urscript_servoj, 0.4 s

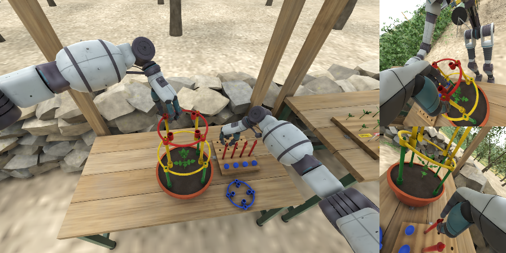R joints 47 33 -37 78 76 -73 -60, 705 -186 196, -1 0 -100, 20 98 0, 6, tips 22 39 153, 24 77 155, 8 54 93. L joints 93 43 -82 92 121 -84 -80, 622 126 474, -2 -1 -100, 60 80 -2, 43, tips 22 -25 153, 35 -89 154, 9 -89 154. Torso joints 548. Head 3 46. Camera 137 4 908, 70 4 -72, 5 -100 0
servoj([0.8232, 0.5697, -0.6450, 1.3632, 1.3314, -1.2761, -1.0451]) # right
rq_move(242) # right
set_thumb([0.022, 0.039, 0.153]) # right
set_index([0.024, 0.077, 0.155]) # right
set_middle([0.008, 0.054, 0.093]) # right
servoj([1.6164, 0.7548, -1.4397, 1.6041, 2.1106, -1.4728, -1.3903]) # left
rq_move(163) # left
set_thumb([0.022, -0.025, 0.153]) # left
set_index([0.035, -0.089, 0.154]) # left
set_middle([0.009, -0.089, 0.154]) # left
set_torso([0.548])
set_head([0.0509, 0.8005])

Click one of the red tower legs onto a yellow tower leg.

servoj([0.8210, 0.5685, -0.6461, 1.3621, 1.3297, -1.2741, -1.0454]) # right
rq_move(254) # right
set_thumb([0.022, 0.048, 0.153]) # right
set_index([0.024, 0.068, 0.155]) # right
servoj([1.6743, 0.7833, -1.4143, 1.6228, 2.1587, -1.5290, -1.3590]) # left
rq_move(133) # left
set_thumb([0.022, -0.020, 0.153]) # left
set_index([0.033, -0.096, 0.155]) # left
set_middle([0.009, -0.097, 0.154]) # left
